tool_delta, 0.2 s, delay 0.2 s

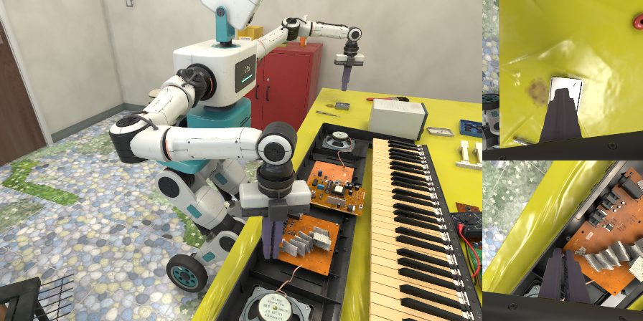R 63 480 446, 0 100 0, 100 0 9, 6. L 529 424 1485, 0 100 0, 99 0 -11, 0. Base. Camera 516, 0 50 87, 100 0 0

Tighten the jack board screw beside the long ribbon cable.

R500497501500501596494 L500500500 B500500500
